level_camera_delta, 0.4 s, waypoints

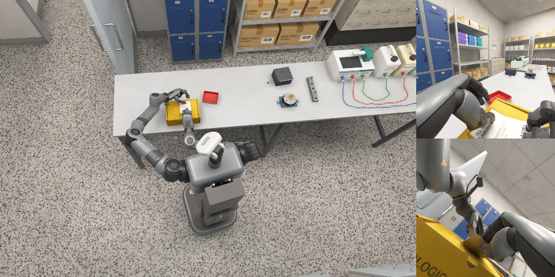R -98 1619 849, -4 50 86, -7 -86 50, 0, tips 17 40 123, 24 53 125, 6 53 124, -13 42 57. L -100 1619 945, 69 72 -10, -44 31 -84, 26, tips 17 -25 124, 25 -68 124, 6 -68 124, -13 -40 67. Base. Camera 2639, 3 93 38, 100 -3 0

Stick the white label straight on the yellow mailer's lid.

R500499499t501508497i500495498m500497499r500500500 L500506500500500500499t500500500i500500500m500500500r500500500 B500500500
